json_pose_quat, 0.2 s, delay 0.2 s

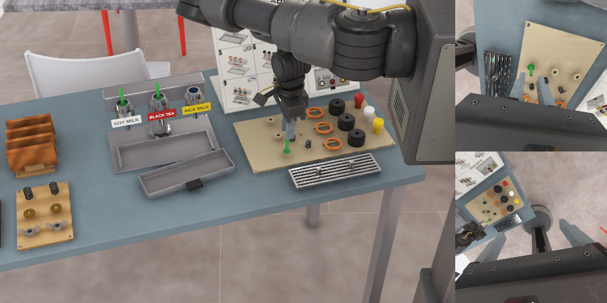R 456 -7 447, 0 0 -100, 0 -100 0, 110. L 387 343 89, 1 0 -100, 97 26 1, 25. Base. Camera -840 465 1131, 74 2 -67, 0 -100 -3
{"right": {"position": [0.456, -0.007, 0.447], "rotation": [0.000, 1.000, 0.000, 0.000], "gripper": 0.110}, "left": {"position": [0.387, 0.343, 0.089], "rotation": [0.003, 0.610, 0.793, 0.002], "gripper": 0.025}, "base": [0.000, 0.000, 0.000]}

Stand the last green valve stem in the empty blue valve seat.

{"right": {"position": [0.457, -0.007, 0.447]}, "left": {"position": [0.388, 0.343, 0.058]}}
